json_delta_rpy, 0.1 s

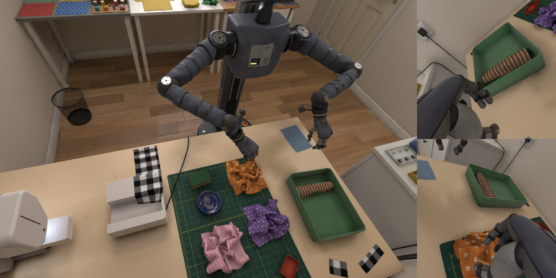R 536 -191 863, -3 12 -99, 73 68 6, 18, tips 15 23 124, 15 70 125, 7 43 74, -10 40 66, -22 40 60. L 561 153 874, 9 0 -100, -100 -2 -9, 34, tips 15 -22 124, 24 -71 126, 6 -71 125, -10 -40 66, -21 -39 60. Base. Camera 954 -574 1677, -54 23 -81, 28 96 8

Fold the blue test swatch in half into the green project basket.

{"left": {"position": {"x": -12.8, "y": 4.5, "z": -2.6}, "rotation": {"roll": -0.1, "pitch": 0.5, "yaw": 0.4}}}
